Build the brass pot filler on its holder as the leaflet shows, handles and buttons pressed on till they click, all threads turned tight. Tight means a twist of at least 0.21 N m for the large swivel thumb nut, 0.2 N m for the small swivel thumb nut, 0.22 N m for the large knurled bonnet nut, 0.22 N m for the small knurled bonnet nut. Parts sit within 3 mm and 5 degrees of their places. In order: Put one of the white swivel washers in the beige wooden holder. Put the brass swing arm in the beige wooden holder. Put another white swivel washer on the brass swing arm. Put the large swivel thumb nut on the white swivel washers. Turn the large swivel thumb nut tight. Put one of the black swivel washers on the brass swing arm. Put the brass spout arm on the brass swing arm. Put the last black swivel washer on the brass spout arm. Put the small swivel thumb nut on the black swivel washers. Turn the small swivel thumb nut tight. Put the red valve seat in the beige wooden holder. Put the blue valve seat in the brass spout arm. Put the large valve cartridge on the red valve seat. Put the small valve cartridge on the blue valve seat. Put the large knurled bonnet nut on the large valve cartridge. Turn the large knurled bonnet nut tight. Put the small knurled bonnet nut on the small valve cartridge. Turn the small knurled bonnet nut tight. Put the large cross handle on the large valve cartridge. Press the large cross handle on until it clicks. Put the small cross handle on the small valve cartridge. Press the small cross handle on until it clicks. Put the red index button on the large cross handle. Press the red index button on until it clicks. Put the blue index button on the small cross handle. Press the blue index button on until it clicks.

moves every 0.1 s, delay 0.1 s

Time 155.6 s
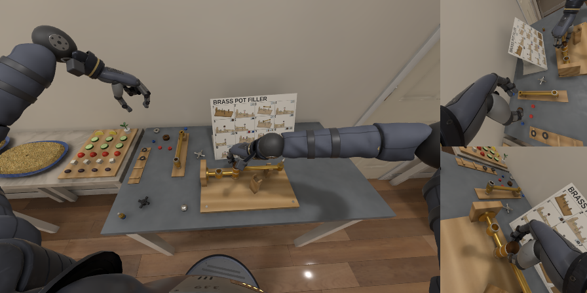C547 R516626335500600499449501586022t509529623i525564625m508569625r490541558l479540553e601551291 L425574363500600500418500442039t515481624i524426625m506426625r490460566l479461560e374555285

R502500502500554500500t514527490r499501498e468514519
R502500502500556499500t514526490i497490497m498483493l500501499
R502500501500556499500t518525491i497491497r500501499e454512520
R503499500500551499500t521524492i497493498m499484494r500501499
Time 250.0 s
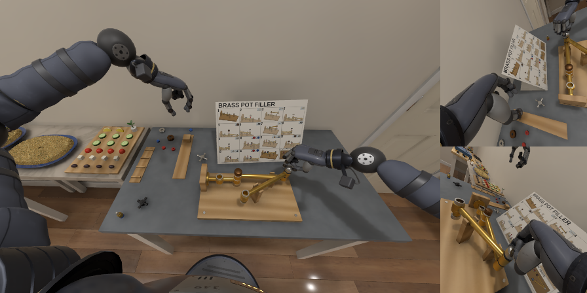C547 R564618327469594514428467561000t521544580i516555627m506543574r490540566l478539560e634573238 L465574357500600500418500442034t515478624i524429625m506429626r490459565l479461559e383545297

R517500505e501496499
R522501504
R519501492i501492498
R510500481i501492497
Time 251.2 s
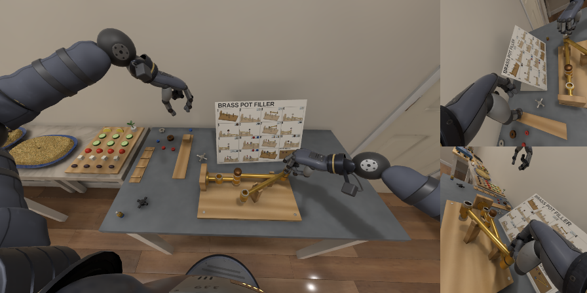C547 R560618324469594514428467561000t521544580i518546624m506543574r490540566l478539560e634572237 L465574357500600500418500442034t515478624i524429625m506429626r490459565l479461559e384546297

R507501514i499502501
R517500504
R516499500i500499500
R513499502
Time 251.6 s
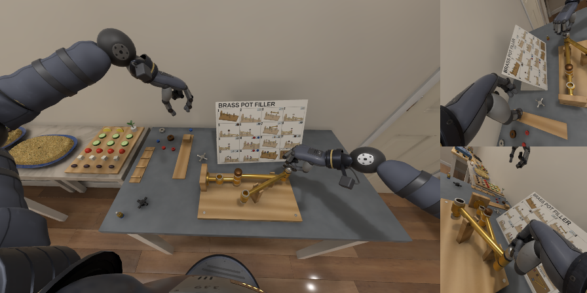C547 R564618327469594514428467561000t521544580i516554626m506543574r490540566l478539560e634573238 L465574357500600500418500442034t515478624i524429625m506429626r490459565l479461559e383545297

R518500504i501495499
R524500504i502490497
R520500492i502488497
R509500481
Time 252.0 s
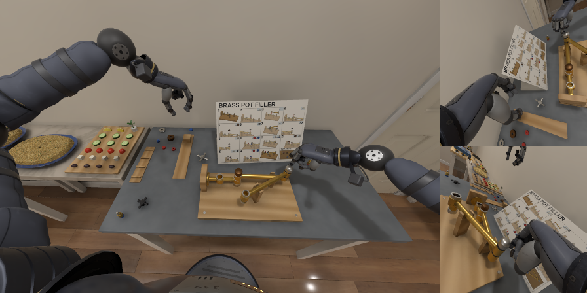C548 R571619327469594514428467562000t521544580i518546624m506543574r490540566l478539560e634572235 L465574357500600500418500442034t515478624i524429625m506429626r490459565l479461559e383545296

R494499485i500501500
R484499494i499503501e501496500
R484500499
R486500499i499504502
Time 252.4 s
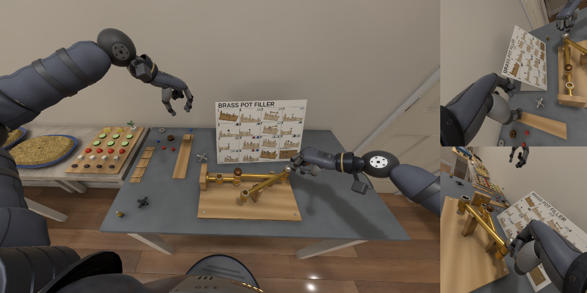C547 R567618323469594514428467561000t521544580i519540621m506543574r490540566l478539560e635570233 L465574357500600500418500442034t515478624i524429625m506429626r490459565l479461559e383546297

R482501497i499508503
R478499496i498509504
R483493499
R493489500i499503501
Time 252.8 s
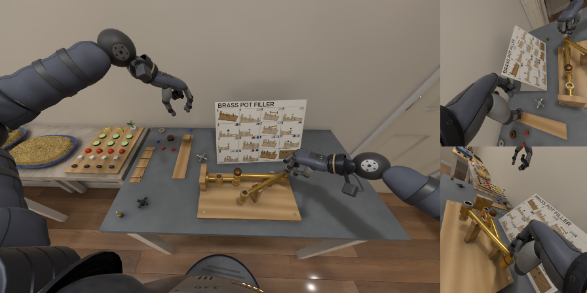C547 R560617322469594514428467561000t521544580i517547624m506543574r490540566l478539560e635570235 L465574357500600500418500442034t515478624i524429625m506429626r490459565l479461559e384546297

R500485501500499498500
R503483501499497497500
R503486502499494494500
R503491503499492491500
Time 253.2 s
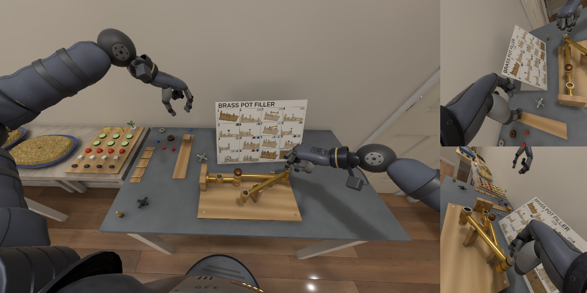C547 R561611322473596512424472558000t521544580i517548625m506543574r490540566l478539560e634569237 L465574357500600500418500442034t515478624i524429625m506429626r490459565l479461559e383546297

R503495504498491490500
R503497504498490490500
R504498504497490490500
R504498504497491491500
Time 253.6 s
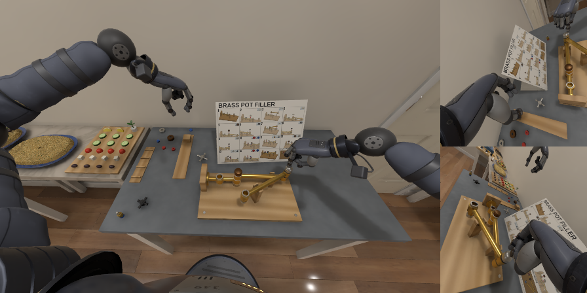C547 R563610324487599506413486547000t521544580i517548625m506543574r490540566l478539560e633569245 L465574357500600500418500442034t515478624i524429625m506429626r490459565l479461559e383546297

R503498504497491491500
R502499503497492492500
R501499503498494494500
R501499502499496496500
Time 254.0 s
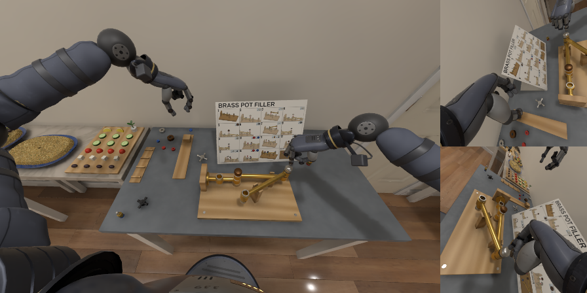C547 R565609325498600501407498537000t521544580i517548625m506543574r490540566l478539560e631568252 L465574357500600500418500442034t515478624i524429625m506429626r490459565l479461559e383545297

R501500500499498498500
R501500499499499499500
hold
hold
